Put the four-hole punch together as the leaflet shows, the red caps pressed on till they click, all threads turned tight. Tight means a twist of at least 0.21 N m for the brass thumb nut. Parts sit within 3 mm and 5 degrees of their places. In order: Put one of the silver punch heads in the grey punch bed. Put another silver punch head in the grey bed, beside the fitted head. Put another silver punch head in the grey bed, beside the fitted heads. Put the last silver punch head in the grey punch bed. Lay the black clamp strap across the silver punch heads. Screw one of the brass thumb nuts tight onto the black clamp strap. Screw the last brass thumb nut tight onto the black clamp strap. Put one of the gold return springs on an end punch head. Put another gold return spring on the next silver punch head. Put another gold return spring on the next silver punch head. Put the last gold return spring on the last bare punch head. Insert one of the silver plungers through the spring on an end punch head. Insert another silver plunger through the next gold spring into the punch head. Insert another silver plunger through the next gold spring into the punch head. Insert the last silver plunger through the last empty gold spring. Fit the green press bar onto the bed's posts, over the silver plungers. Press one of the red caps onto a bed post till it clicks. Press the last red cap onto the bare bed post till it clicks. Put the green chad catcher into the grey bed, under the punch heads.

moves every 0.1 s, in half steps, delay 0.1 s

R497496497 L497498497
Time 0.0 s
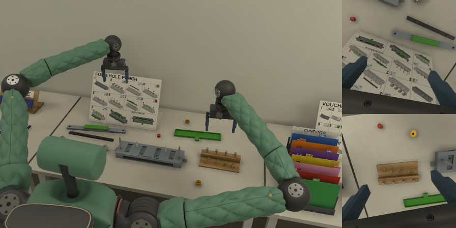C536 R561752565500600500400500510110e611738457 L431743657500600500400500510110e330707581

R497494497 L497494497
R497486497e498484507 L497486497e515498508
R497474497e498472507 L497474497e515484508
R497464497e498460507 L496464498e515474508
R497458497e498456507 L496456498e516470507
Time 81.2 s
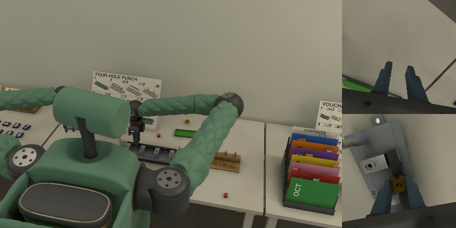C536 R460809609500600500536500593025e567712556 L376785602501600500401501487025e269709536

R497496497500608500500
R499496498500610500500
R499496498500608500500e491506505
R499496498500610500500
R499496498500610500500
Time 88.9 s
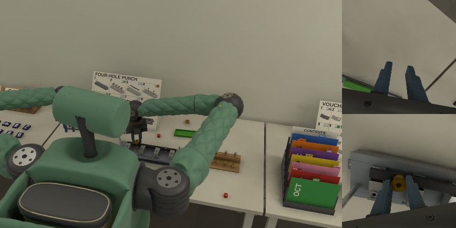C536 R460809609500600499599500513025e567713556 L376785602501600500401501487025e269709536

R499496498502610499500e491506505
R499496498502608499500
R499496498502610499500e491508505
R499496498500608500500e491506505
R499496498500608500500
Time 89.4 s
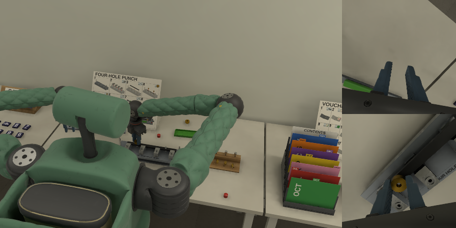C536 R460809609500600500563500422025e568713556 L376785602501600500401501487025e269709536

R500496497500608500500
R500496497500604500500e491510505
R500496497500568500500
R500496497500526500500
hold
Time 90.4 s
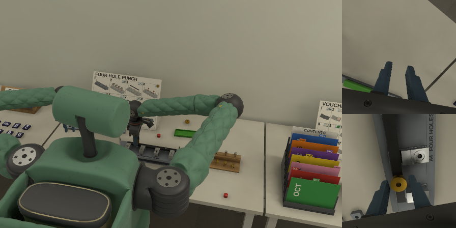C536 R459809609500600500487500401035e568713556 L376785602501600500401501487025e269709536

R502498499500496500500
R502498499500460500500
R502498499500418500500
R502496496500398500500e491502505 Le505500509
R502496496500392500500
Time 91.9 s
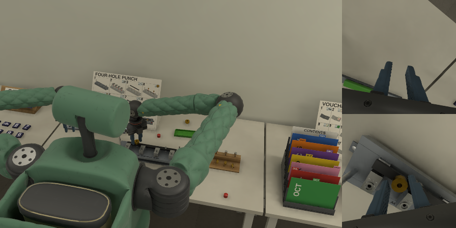C536 R459809609500600500576500566034e567712556 L376785602501600500401501487025e270708536

R502496499500392500500e491504505 Le505500509
R503496497500394500500
R500496497500394500500
R502498499500394500500
R502498499500394500500e491506505
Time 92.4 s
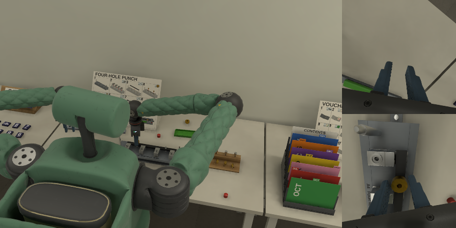C536 R459809609500600500484500599034e567712556 L376785602501600500401501487025e270708536

R503498497500394500500
R500496497500392500500
R500498497500392500500e493504504
R500498497500392500500
R502496499500394500500
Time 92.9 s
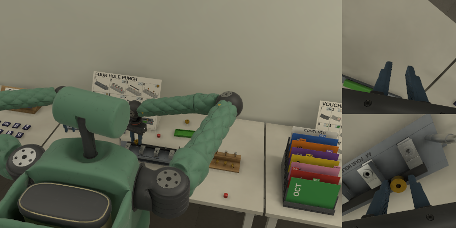C536 R459809609500600500408500540034e567711556 L376785602500600500401500487025e270709536

R502494499500392500500
R503498497500392500500e491504505
R502500496500390500500
R500498497500420500500
R500498497500464500466
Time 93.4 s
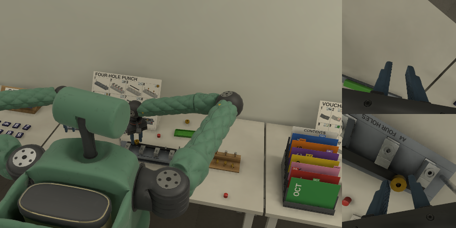C536 R459809609500600500416500446034e567711556 L376785602501600500401501487025e270709536

R502496499
hold
hold
hold
R500498497500528500500
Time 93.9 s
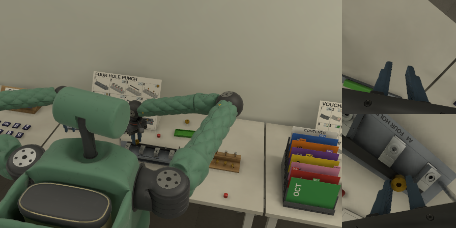C536 R460809609500600500421500439025e567711556 L376785602501600500401501487025e269709536

R502498496500572500500
R502498496500600500500e491504505
R499498496500608500500
R499498496500610500500
R499498496500610500500
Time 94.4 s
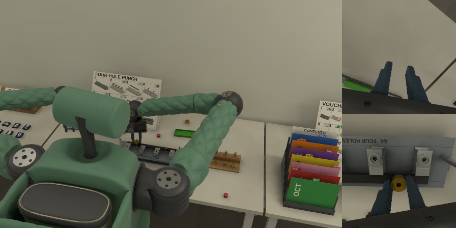C536 R460809610500600500400500509025e567711556 L376785602501600500401501487025e269709536

R499498496500608500500e491508505
R499498496500610500500
R499498496500610500500
R499498496500608500500
R497498497500608500500e490510506
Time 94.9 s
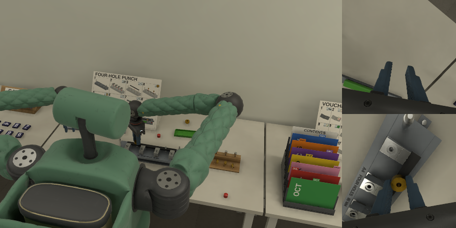C536 R460809609500600500455500589025e567712556 L376785602501600500401501487025e269709536

R497498497500608500500
R497498497500610500500e491504505
R497498497500608500500
R497498497500608500500
R497498497501610502500
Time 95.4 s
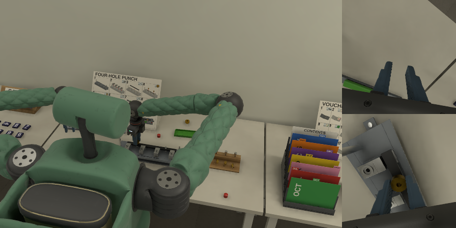C536 R460809609500600499549500587025e567712556 L376785602501600500401501487025e269709536

R499498498501612502500e491510505
R499498498500610500500
R497498500500610500500
R497498500502612499500
R499498498502610499500e491504505
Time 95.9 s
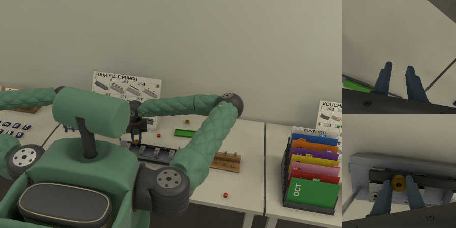C536 R460809609500600499600500504025e567713556 L376785602501600500401501487025e269709536

R499498498502610499500
R500498500502608499500
R500498500500610500500
R500498500500606500500e491508505
R502498499502608499500
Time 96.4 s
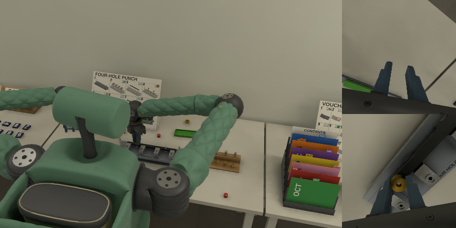C536 R459809609500600500557500418025e568713556 L376785602501600500401501487025e269709536

R502498499502610499500
R500498497500592500500
R500498497500552500500
hold
hold
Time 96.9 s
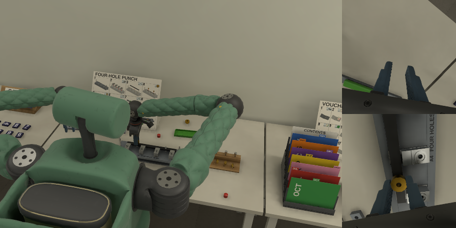C536 R459809609500600500487500401025e568714556 L376785602501600500401501487025e269709536

R500498497500500500510
R500498497500500500509
hold
hold
R503496497500498500500
R503496497500464500500e491502505
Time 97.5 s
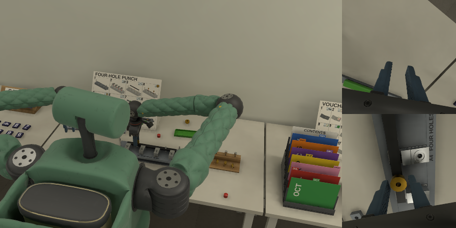C536 R459809609500600500487500401034e567714556 L376785602501600500401501487025e269709536

R502496499501422502500
R502496499501398502500
R502498496500392500500e491504505 Le505502509
R502498499500394500500
R502496499500394500500
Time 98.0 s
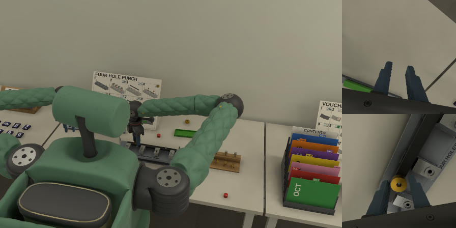C536 R459809609500600500553500415034e568713556 L376785602501600500401501487025e270708536

R500496497500394500500
R500496497501392502500e490502506 Le505500509
R500498497501394502500
R502496499500394500500
R502498499500392500500
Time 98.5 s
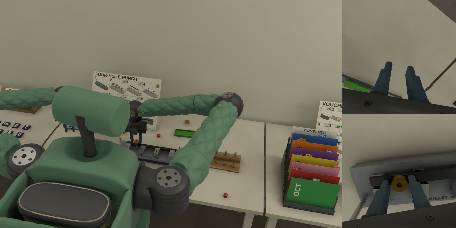C536 R459809609499600500600501499034e567712556 L376785602501600500401501487025e270708536

R502496499500390500500
R502498496500392500500e491504505 Le505500509
R502496496500394500500 Le505510509
R500496497501394502500
R502498499501392502500
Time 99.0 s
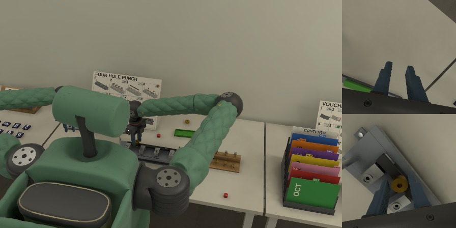C536 R459809609500600499554500584034e567712556 L376785602501600500401501487025e269709536

R502498499500394500500e491506505
R502496499500394500500
R502496499500392500500
R502498496500394500500e491508505
R500498497500392500500
